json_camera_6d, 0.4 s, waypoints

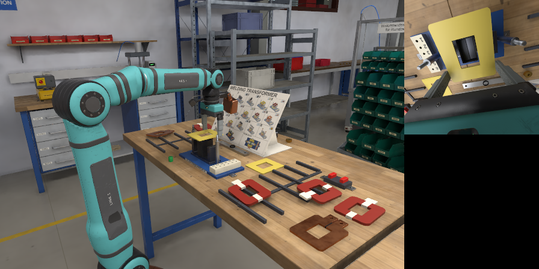R 43 -17 1221, 4 95 31, -54 -25 80, 104. Base. Camera 495, -3 -95 -31
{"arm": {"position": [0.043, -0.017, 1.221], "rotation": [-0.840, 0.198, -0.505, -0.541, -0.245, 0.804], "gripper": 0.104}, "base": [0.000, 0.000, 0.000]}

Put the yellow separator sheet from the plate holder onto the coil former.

{"arm": {"position": [0.043, -0.004, 1.225], "rotation": [-0.840, 0.198, -0.505, -0.541, -0.250, 0.803], "gripper": 0.094}, "base": [0.000, 0.000, 0.000]}
